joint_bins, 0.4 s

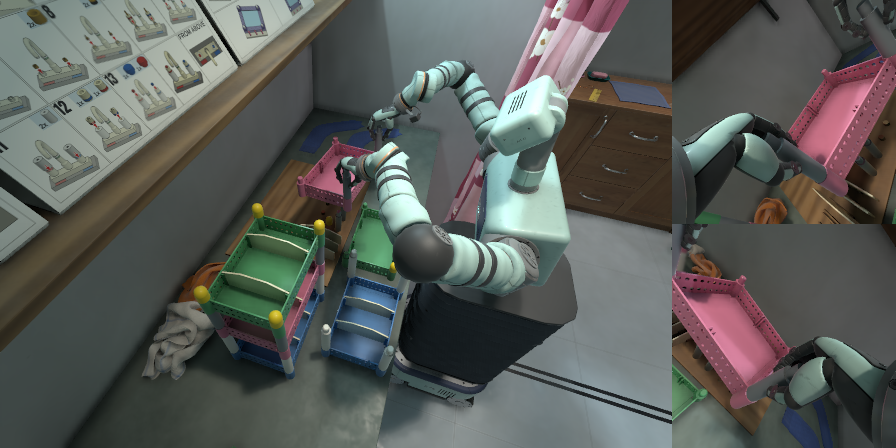R joints 103 81 -59 127 115 -103 101, 456 -186 333, 1 0 -100, 100 5 1, 16, tips 13 25 104, 20 53 105, 5 53 106. L joints 133 67 -99 122 90 -57 85, 492 54 331, 19 -10 -98, -87 44 -21, 15, tips 13 -24 104, 23 -53 106, 4 -50 105. Torso joints 205. Base. Camera 325 708 935, 18 -62 -76, -95 -31 3

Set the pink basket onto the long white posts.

132 127 126 134 129 124 137 2 128 128 128 128 128 128 128 128 128 128 132 128 133 127 127 130 2 128 128 128 128 128 128 128 128 128 128 128 128 128
